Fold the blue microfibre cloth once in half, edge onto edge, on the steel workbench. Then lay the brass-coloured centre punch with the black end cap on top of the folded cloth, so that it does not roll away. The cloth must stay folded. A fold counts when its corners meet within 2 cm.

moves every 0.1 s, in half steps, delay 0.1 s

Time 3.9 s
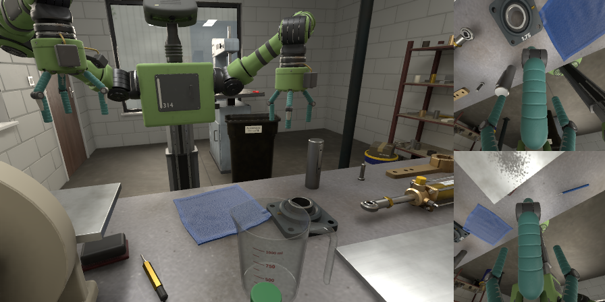C518 R417519375500600500403500477102e365474420 L539535411500600500403500478102e559467477

hold
R500494500 L500494500
R500480500e500482500 L500480500e500482500
R500462500e500464500 L500462500e500464500
R500448500e500448500 L500448500e500448500
R500448500e500444500 L500448500e500444500
R500458500e500454500 L500458500e502454499
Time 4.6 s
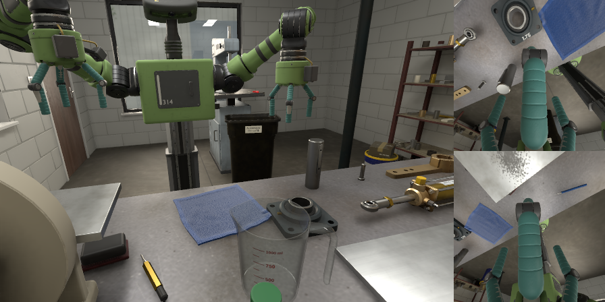C518 R417513375500600500403500477102e365468420 L539529411500600500403500478102e559461477

hold
R500492500 L500492500
hold
hold
hold
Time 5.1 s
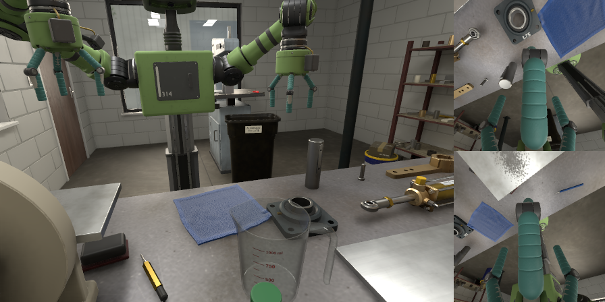C518 R417510375500600500403500477102e365464420 L539525411500600500403500478102e559457477

R529518512500492500496
R560538525500484500492
R594556536500476500500
R610562540500474500495
R616564543500472500500e565506471
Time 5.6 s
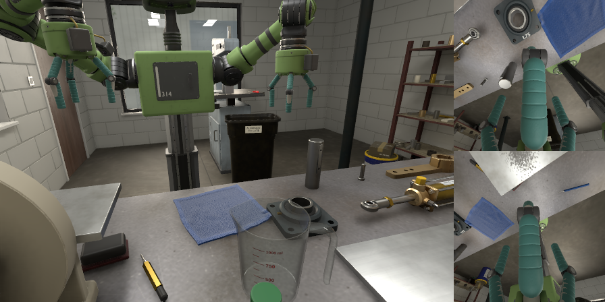C518 R426515378500600500405500469092e370465417 L539525411500600500403500478102e559457477

R617564545500472500495e572508470
R614564545500470500500e579508472
R613568546502470499495e582514473
R610572543500470497500
R609576541500472497495
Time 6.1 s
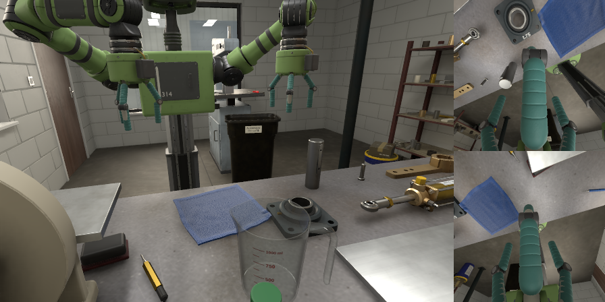C518 R449528387499600500413499451080e386468411 L539525411500600500403500478102e559457477

R606582541499472498500
R602586539500472500496
R596592539500470500500
R591598536500470500495
R583606532500470497500e586554493
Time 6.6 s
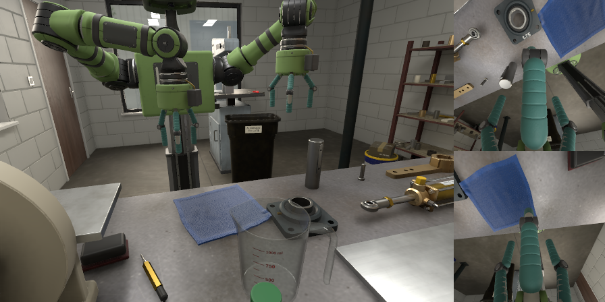C518 R470545395499600500424500435069e405476407 L539525411500600500403500478102e559457477

R574612529500472497496e578560496
R562616523500472497500
R551614520499474498497
R536604514499476498500
R525586511499480498500
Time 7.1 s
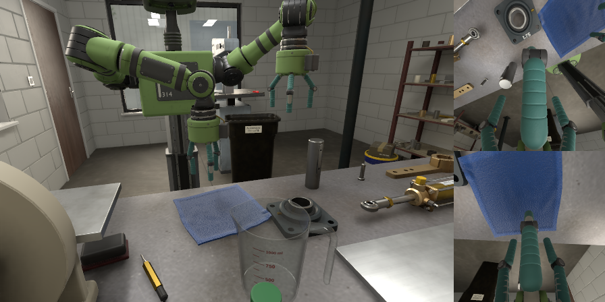C518 R484568400500600500438500421060e419489406 L539525411500600500403500478102e559458477

R514556507
R505530503
hold
hold
hold
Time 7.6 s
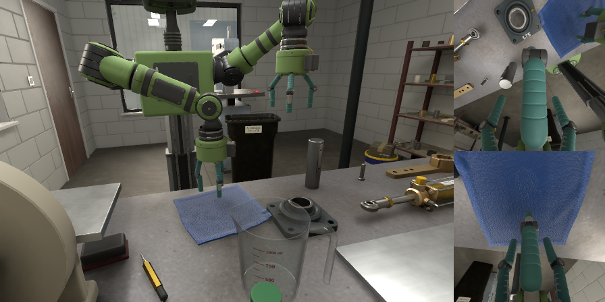C518 R486577402500600500444500417060e421494407 L539525411500600500403500478102e559458477

R500524500
R499548498
R499564498
R499558498
R496540501500506500500
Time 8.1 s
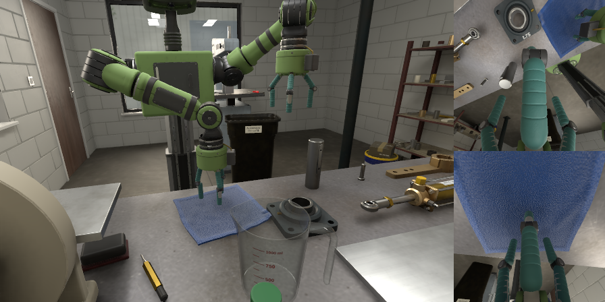C518 R486585401500600500444500417060e422499407 L539525411500600500403500478102e559458477

R491520502500512500500
R488508505500518500500
R484502506500520500500
R483502504500522500500
R483502504500522500500
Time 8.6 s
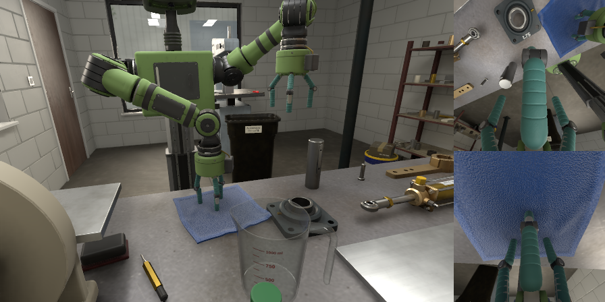C518 R484587402501600500436500424060e421500406 L539525411500600500403500478102e559458477

R484502503501522502500
R485498504501520502500
R486480514501514502500
R488460526e489458499
R489444549503504500500e489450499
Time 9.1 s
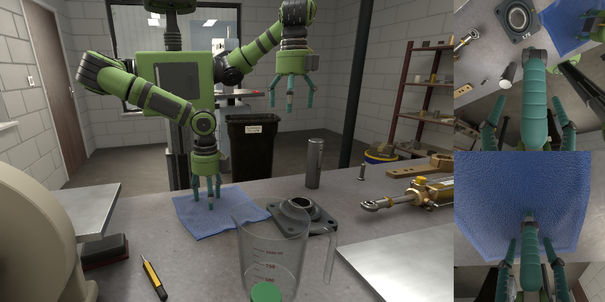C518 R481585404500600500427500432060e418497406 L539525411500600500403500478102e559458477

R490442569
R489454586504500502500
R488470591
R489484586504500502500
R490496574
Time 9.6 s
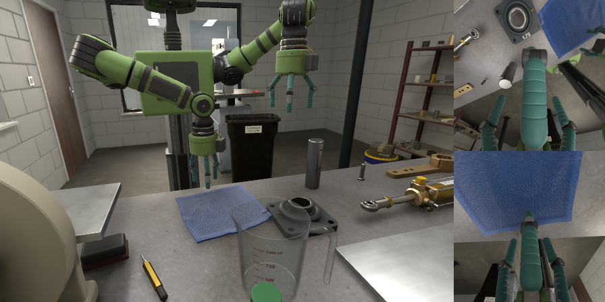C518 R479577420500600502427501432060e418489406 L539525411500600500403500478102e559457477

R492500549
hold
hold
hold
hold
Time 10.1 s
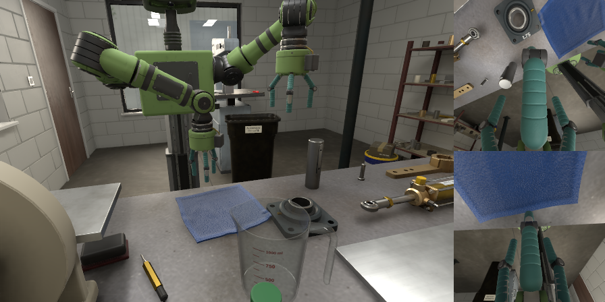C518 R478577426499600503426502432060e418488406 L539525411500600500403500478102e559457477

R517500470500496500500
R533500440500492500500
R549502409499488498500
R555504395497486500500
R557506388497486500500
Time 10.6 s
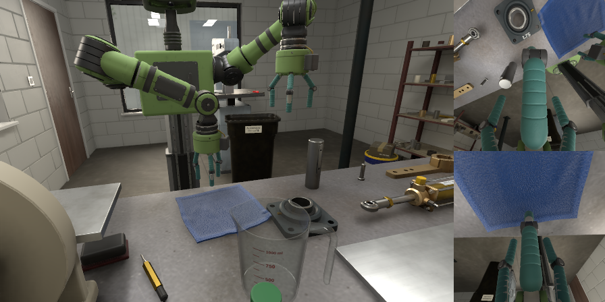C518 R484577414499600503430502428060e421492407 L539525411500600500403500478102e559457477

R557508388497486500500
R557516391497486500500
R555522395496488498500
R550532405496488498500
R544538418496490498500
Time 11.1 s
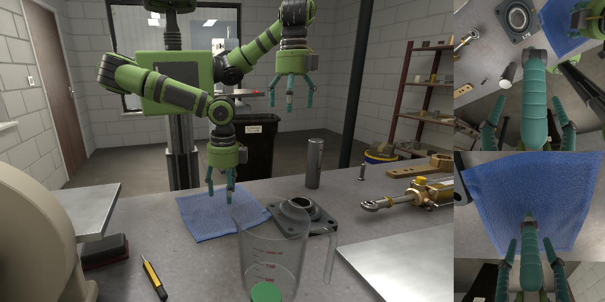C518 R495580393499600502437501422060e432502411 L539525411500600500403500478102e559457477

R532542439496490498500
R522540458
R512536477
R504532489
R495522494499502498500
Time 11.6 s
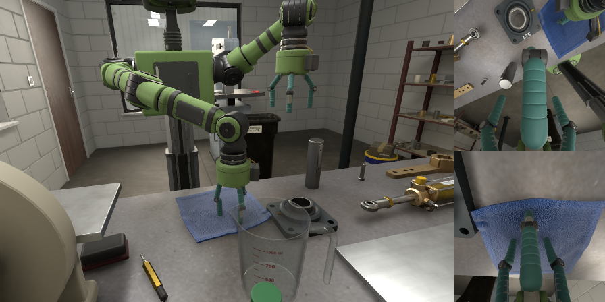C518 R500588384500600500440500420060e442511418 L539525411500600500403500478102e559457477

R486512493500508500500
R479512491500512500500
R475512489501514502500
R472512489501514502500
R468512490500514503500
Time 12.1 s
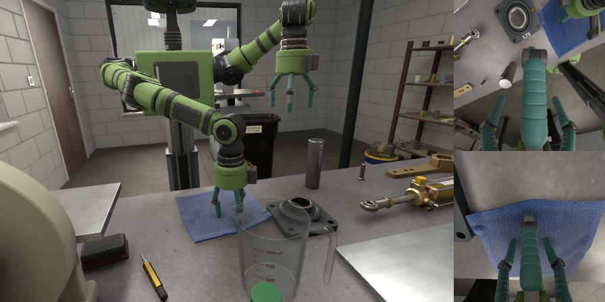C518 R498588384501600500436501423060e438510416 L539525411500600500403500478102e559457477

R465512490500514503500
R465512490500516503500
R465512490500516503500
R465512490500516503500
hold
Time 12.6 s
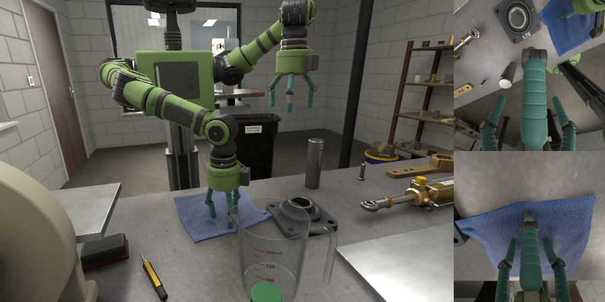C518 R493588383502600500429501430060e433509412 L539525411500600500403500478102e559457477

hold
hold
hold
hold
R476512494
R465512493
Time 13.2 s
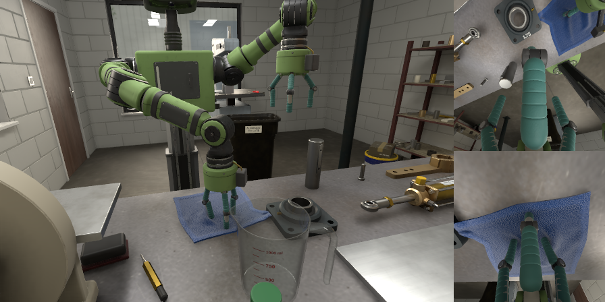C518 R492588382502600500427501431059e431508411 L539525411500600500403500478102e559457477

R455512491
R450512490501502504500e467490483
R449512493
R448512492
R449512493
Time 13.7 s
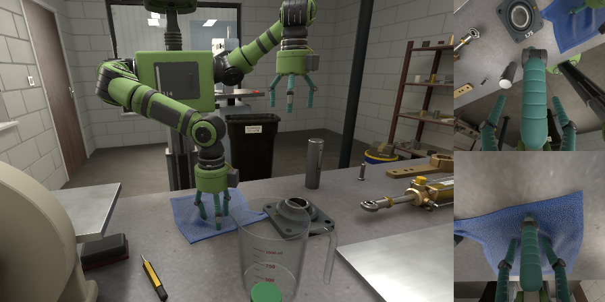C518 R486588381502600500427502431059e425506408 L539525411500600500403500478102e559457477

R451512492
R458512494
R469512495
hold
hold
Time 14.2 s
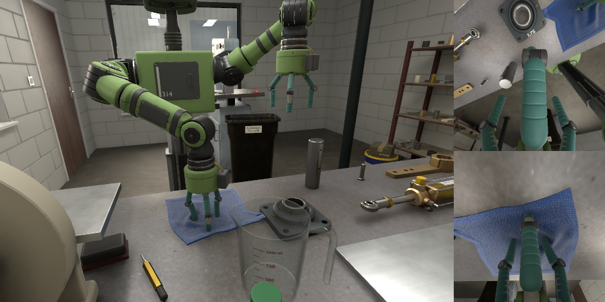C518 R481588380502600500427502431059e421505406 L539525411500600500403500478102e559457477

hold
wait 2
L502498499
L508494501499500498500
L515488503497498500500
L524482506496498498500e506496526
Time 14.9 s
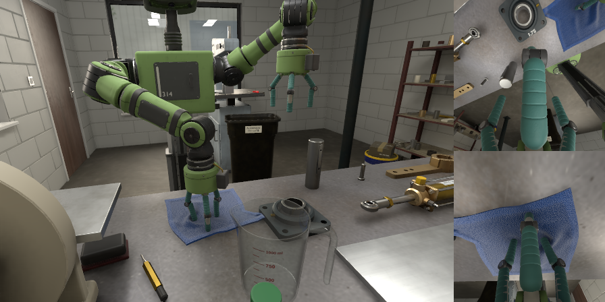C518 R481588380502600500427502432059e421505406 L540524411500600499403500478102e560457478

L532478510494496500500e507494533
L539472514493496498500e509494542
L545470519492496499500e513496549
L552466524490496498500e515500555
L556466529490496501500e516502562
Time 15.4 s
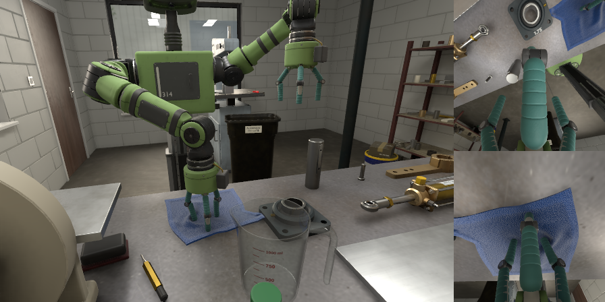C518 R481588380502600500427502432059e421505406 L548518415500600494403499475102e562457487

L557464533488496502500e519508568
L558466537487498503500e520512573
L558468540487498503500e521520574
L555472543485500504500e519526575
L552476543484502506500e521536574
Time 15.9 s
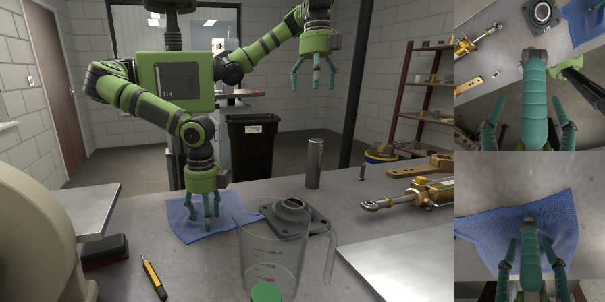C518 R481588380502600500427502432059e421505406 L559512422499599486404495474102e566460501

L546482542485504507500e521544574
L539488540484506509500e521552568
L531496537482510510500e521558561
L522500532482514510500e521566553
L512506524482518513500e521572543
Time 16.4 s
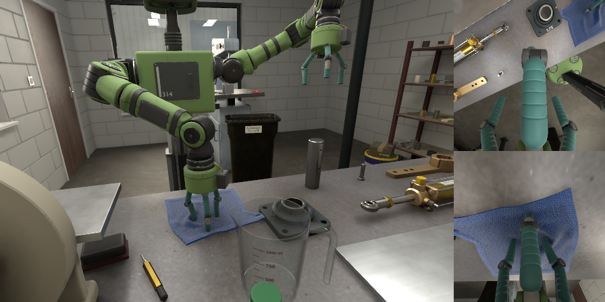C518 R481588380502600500427501432059e421505406 L568509431492596474403486479102e570470515

L502508514482522513500e520576530
L493512504481526511500e520580520
L487512490478530511500e520580504
L479512476475534508500e519582492
L473508462474538506500e518580474
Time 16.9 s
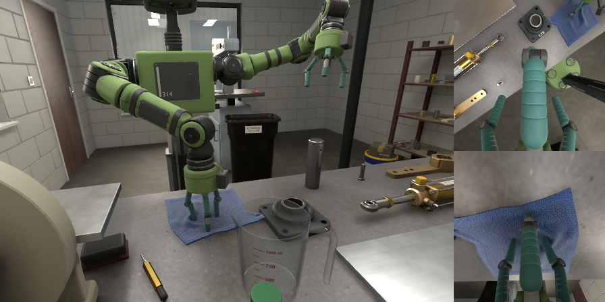C518 R481588380502600500427501432059e421505406 L569511433479590462403476498102e574486519

L464504452473542502500
Re499506498 L456500445473544499500e514568449
Re499506498 L449510449482542497500e510556441
L448530460496540493500e508540438
L447546472509538489500e505530432
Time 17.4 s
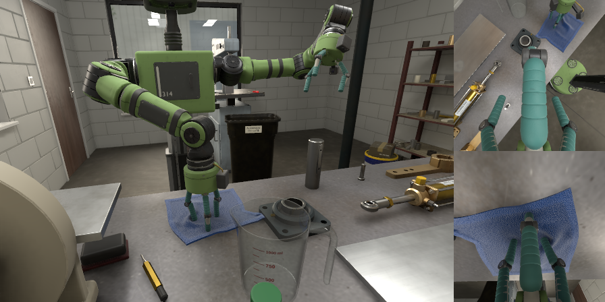C518 R481588380502600500427501432059e420505406 L562512424465583456407477529102e577500509

L449552477517536486500e504518431
L451548479520536483500e500510429
L453540482520534478500e499498430
L457530484519534476500e496492430
L464524486519532473500e495484436
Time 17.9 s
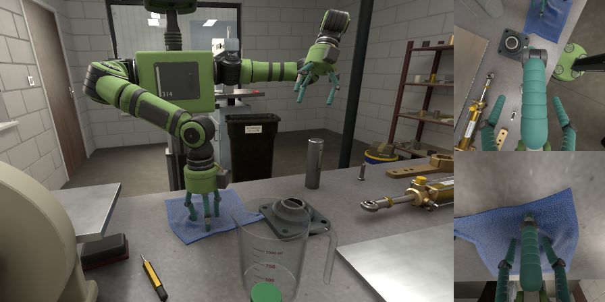C518 R481588380502600500427501432059e420505406 L552522420466591475415482549102e577502495

L468518487516530473500e494482440
Re503504500 L475512489515528471500e490476445
L479506491514526473500e489474449
L486502493514522473500e488470455
L489498493512518474500e489470462
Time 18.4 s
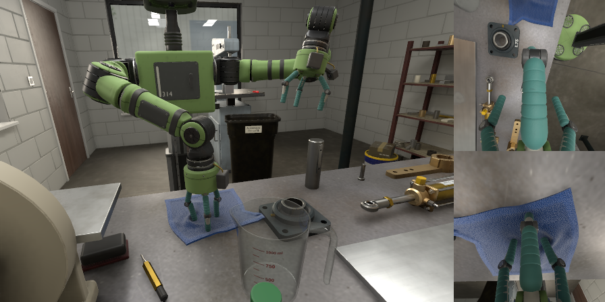C518 R481588380502600500427501432059e421505406 L547525419480598490424491564102e575497484

L495498494511516475500e490470469
L496496495507514478500e489474472
L499494496507512481500
L499494496507508484500e492480481
L499494496505506488500
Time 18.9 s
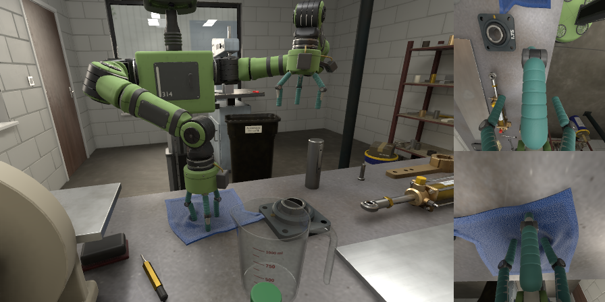C518 R481588380502600500427501432059e421505406 L546524418495600498430498572102e573492479

L500498497504504492500
L499498498
hold
L497500497
hold
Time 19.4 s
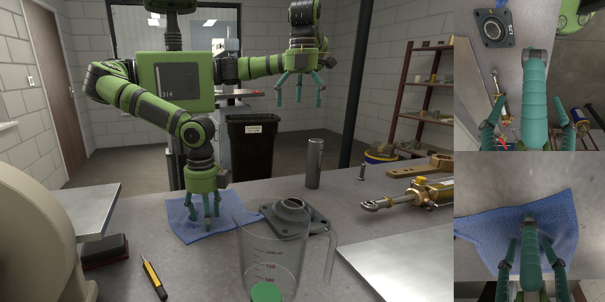C518 R481588380502600500427501432059e421505406 L546523418500600500432500573102e573491478

hold
hold
hold
L496500495
hold
hold
L496500495
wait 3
L490524467500500500497
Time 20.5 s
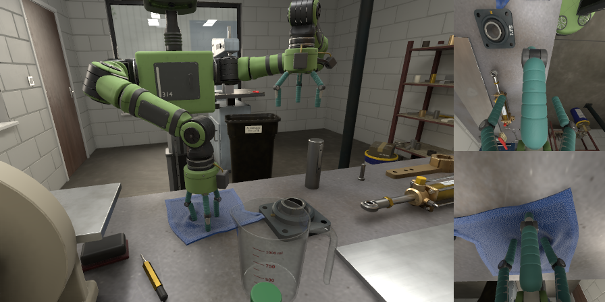C518 R481588380502600500427501432059e421505406 L546523418500600500432500573102e572491477

L483546433502500499494
L475568403
R487512498 L471578388502500499497
L471586386e454522415
L471594388499500498496e451524421
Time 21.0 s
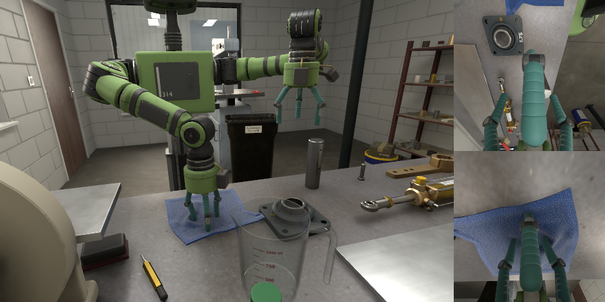C518 R481588380502600500427501431059e421505406 L542535401500600501432499573093e566494464

L474604399
L476612410499500498497
L481618425
L485620439
L489612457
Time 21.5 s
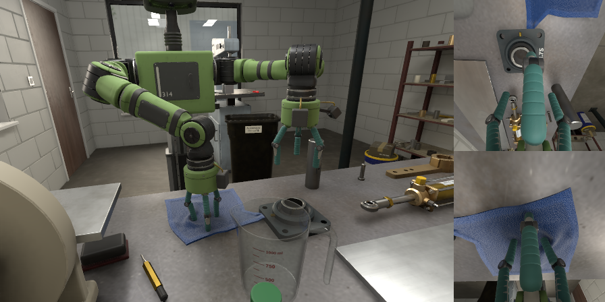C518 R481588380502600500427501431059e421505406 L538557384500600501432499573086e557502450

L492596472
L494564484
hold
hold
hold
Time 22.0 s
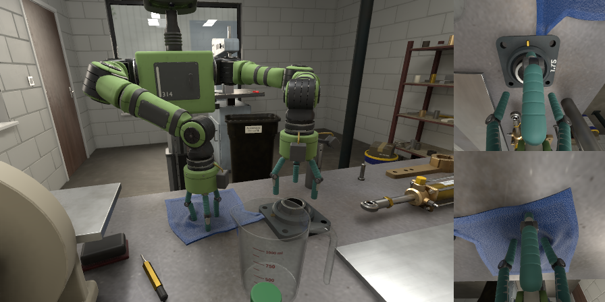C518 R481588380502600500427501431059e420505406 L537569381500600501432500573086e553508448

hold
hold
L497524497500500500493
L497546497500500500485
L497560497
L497556497
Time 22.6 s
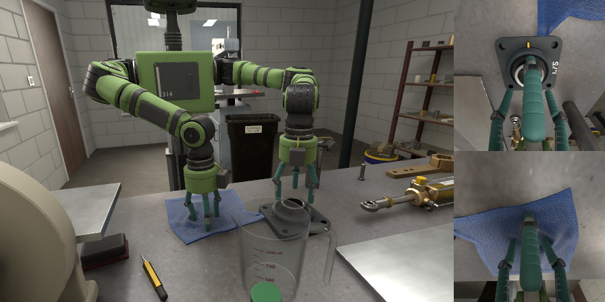C518 R481588380502600500427501431059e421505406 L537576381500600500432500573071e553511448

L497538497
hold
hold
L499502498500500500468
hold
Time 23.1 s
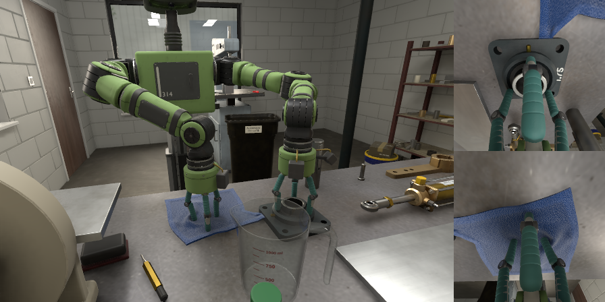C518 R481588380502600500427501431059e421505406 L537579381500600500432500573067e552513448

hold
hold
hold
R487514498 L504496499498500507500
R487516498 L508490501496500514500
R487518498 L518484503494500521500e528492526
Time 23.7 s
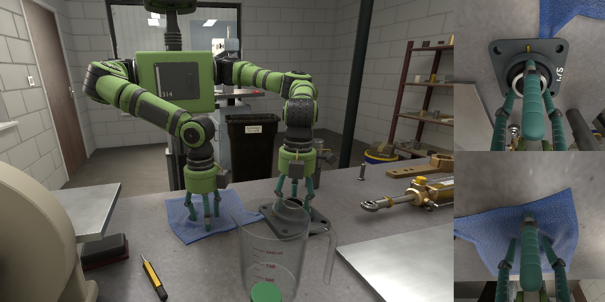C518 R481588380502600500427502431060e421505406 L536579381498600500432499573058e553513449

R489520499 L527478504492500525500
L538476507492500525500
R487520500500502506497 L546476508492498525500
L550480510
R487520500 L553486510498498510500
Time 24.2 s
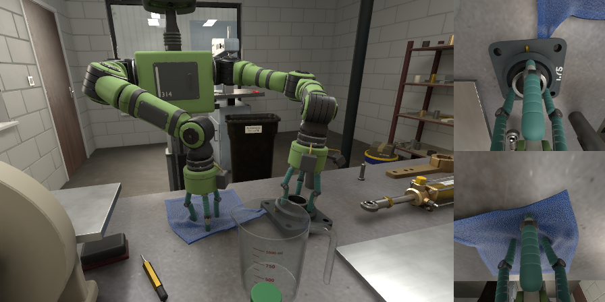C518 R482588380503600500427502432059e421505406 L540577382482598495433491574058e558513454

L546490508
hold
hold
hold
hold
hold
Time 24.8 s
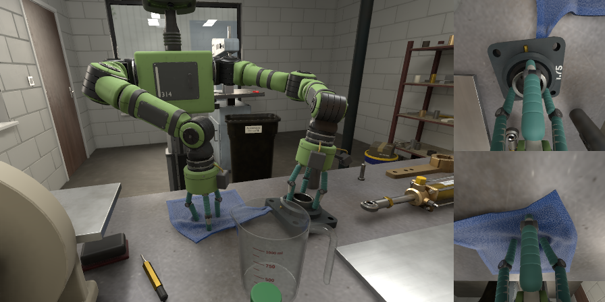C518 R482588380504600500427503432059e421505406 L543576383480598495434490574058e559513455

R484516500 L510492497
R484508500 L494492492
R487494500 L478492490
R493476501500498506490 L466490487
R514454501497496500490 L467486489
R542436503495494491490
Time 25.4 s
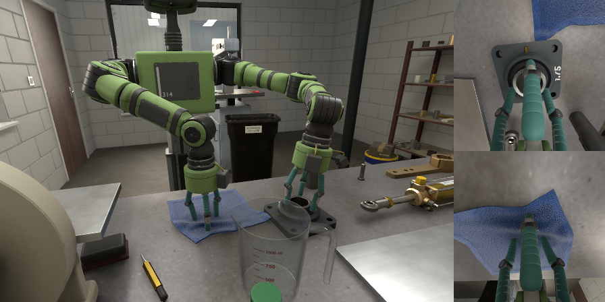C518 R482586380501600500427501431050e420503406 L540577382482598496432491573059e558513454

R573434506493494482481
R595444506492492478469
R606460504491492477500
R609472502492492478490
R602484500493492480500
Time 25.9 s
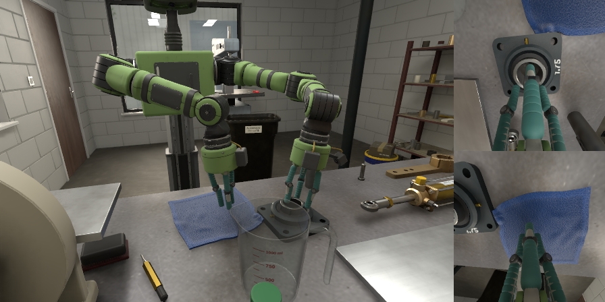C518 R499575381514599495431506428010e428501409 L539576382481598495432491573042e558513453

R591488499494494481500
R561492501496496485500
R533496501
hold
hold
